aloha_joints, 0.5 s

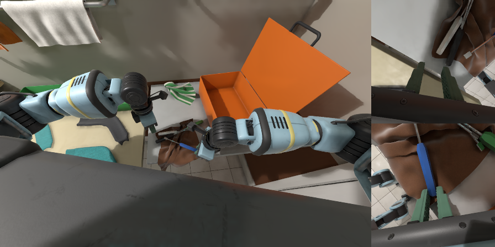R joints 100 26 -101 118 64 -65 15, 374 -11 800, 6 28 -96, 99 -15 1, 14. L joints 91 47 -76 119 73 -94 15, 425 198 857, 0 0 -100, -81 -58 0, 32. Torso joints 415. Base. Head 9 57. Camera 178 11 1308, 53 9 -84, 16 -99 0
[1.593, 0.820, -1.328, 2.079, 1.278, -1.641, 0.264, 0.29, 1.743, 0.459, -1.761, 2.057, 1.115, -1.140, 0.254, 0.13, 0.415, 0.000, 0.000, 0.000, 0.162, 0.999]

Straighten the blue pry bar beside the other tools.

[1.596, 0.812, -1.335, 2.054, 1.275, -1.633, 0.173, 0.29, 1.742, 0.459, -1.762, 2.055, 1.114, -1.140, 0.254, 0.00, 0.415, 0.000, 0.000, 0.000, 0.161, 0.999]
